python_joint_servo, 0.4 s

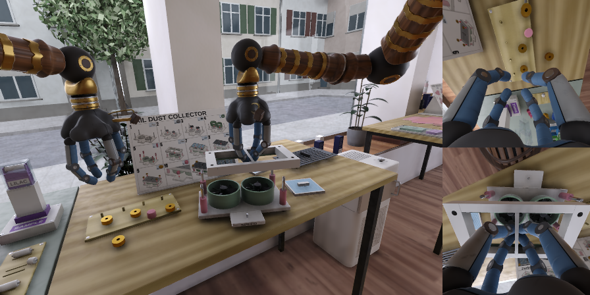R joints 56 58 -103 127 56 -100 51, 488 -148 150, -1 -1 -100, 93 36 -1, 9, tips 0 -14 178, 15 1 178, 2 15 177, -13 -1 178. L joints 53 74 -103 105 71 -82 85, 638 243 147, 0 0 -100, -87 -49 0, 40, tips 0 30 179, 30 0 179, 0 -30 179, -30 0 179. Torso joints 480. Base. Camera 8 219 378, 83 -47 -31, -51 -86 -6
right.servo_j([0.970, 1.010, -1.805, 2.208, 0.986, -1.738, 0.887])
right.gripper.move(0.009)
right.move_thumb(0.000, -0.014, 0.178)
right.move_index(0.015, 0.001, 0.178)
right.move_middle(0.002, 0.015, 0.177)
right.move_ring(-0.013, -0.001, 0.178)
left.servo_j([0.919, 1.286, -1.799, 1.829, 1.236, -1.429, 1.476])
left.gripper.move(0.040)
left.move_thumb(0.000, 0.030, 0.179)
left.move_index(0.030, 0.000, 0.179)
left.move_middle(0.000, -0.030, 0.179)
left.move_ring(-0.030, 0.000, 0.179)
torso.move(0.480)
base.move(0.000, 0.000, 0.000)

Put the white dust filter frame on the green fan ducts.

right.servo_j([0.873, 1.012, -1.797, 2.199, 0.984, -1.731, 0.999])
right.gripper.move(0.000)
right.move_thumb(0.001, -0.002, 0.172)
right.move_index(-0.002, -0.009, 0.168)
right.move_middle(-0.006, 0.002, 0.170)
right.move_ring(0.000, 0.007, 0.170)
left.servo_j([0.920, 1.285, -1.800, 1.830, 1.234, -1.428, 1.476])
torso.move(0.481)
